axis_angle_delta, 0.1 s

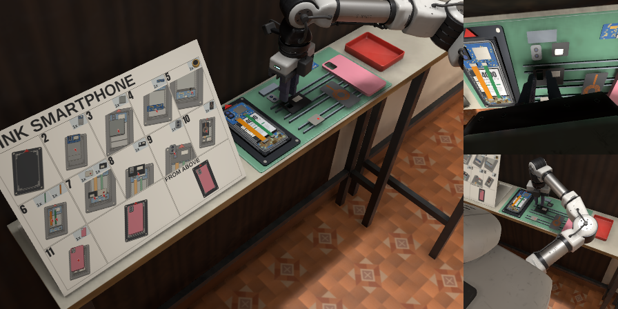R 734 159 42, 0 0 -100, 25 -97 0, 21. Base. Camera 95 782 783, 55 -40 -74, -58 -81 1

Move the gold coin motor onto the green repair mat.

position: -3.4 3.4 0.5; rotation: -0.05 0.04 1.00 8.5; gripper: 1.3
base: 0.0 0.0 0.0
